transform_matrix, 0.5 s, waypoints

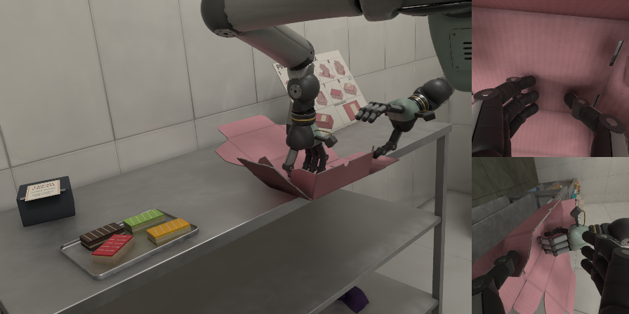R 398 -123 902, 25 92 -31, 8 30 95, 91, tips 0 -56 145, 23 53 147, 0 53 147, -23 53 147. L 502 35 821, 13 -6 -99, 5 100 -6, 35, tips 0 29 143, 23 -29 145, 0 -24 146, -23 -24 146. Base. Camera -222 851 1214, 74 -61 -29, -66 -75 -10
right matrix: -0.965 0.080 0.251 0.398 0.263 0.303 0.916 -0.123 -0.003 0.950 -0.313 0.902; gripper: 0.091; thumb: 0.000 -0.056 0.145; index: 0.023 0.053 0.147; middle: 0.000 0.053 0.147; ring: -0.023 0.053 0.147
left matrix: -0.990 0.055 0.131 0.502 0.047 0.997 -0.063 0.035 -0.134 -0.056 -0.989 0.821; gripper: 0.035; thumb: 0.000 0.029 0.143; index: 0.023 -0.029 0.145; middle: 0.000 -0.024 0.146; ring: -0.023 -0.024 0.146
base: 0.000 0.000 0.000

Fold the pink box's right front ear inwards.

right matrix: -0.993 0.010 0.117 0.404 0.118 0.097 0.988 -0.074 -0.002 0.995 -0.097 0.909; gripper: 0.089; thumb: 0.000 -0.054 0.145; ring: -0.023 0.053 0.146
left matrix: -0.990 0.058 0.131 0.500 0.048 0.996 -0.073 0.035 -0.135 -0.066 -0.989 0.808; gripper: 0.021; thumb: 0.000 0.023 0.143; index: 0.023 -0.024 0.145
